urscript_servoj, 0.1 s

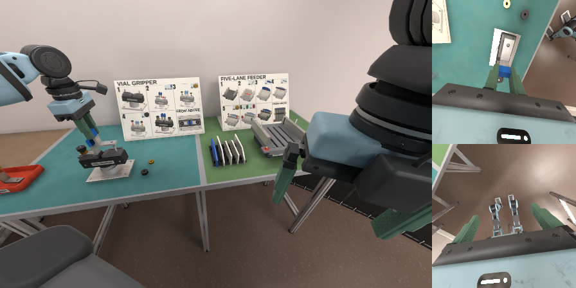R joints 132 21 -63 114 -66 113 -79, 359 -67 1085, 0 0 -100, 0 -100 0, 110. L joints 14 105 25 90 104 -97 129, 433 567 1007, 0 0 -100, -84 -54 0, 22. Torso joints 355. Base. Camera 212 32 1269, 74 30 -61, 37 -93 0
servoj([2.3101, 0.3652, -1.1023, 1.9919, -1.1490, 1.9653, -1.3821]) # right
rq_move(0) # right
servoj([0.2436, 1.8258, 0.4290, 1.5715, 1.8193, -1.6906, 2.2481]) # left
rq_move(204) # left
set_torso([0.355])
set_base([0.000, 0.000, 0.0000])

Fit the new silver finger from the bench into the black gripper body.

servoj([0.2402, 1.8243, 0.4276, 1.5738, 1.8180, -1.6854, 2.2492]) # left
rq_move(255) # left
set_base([0.000, 0.000, -0.0001])
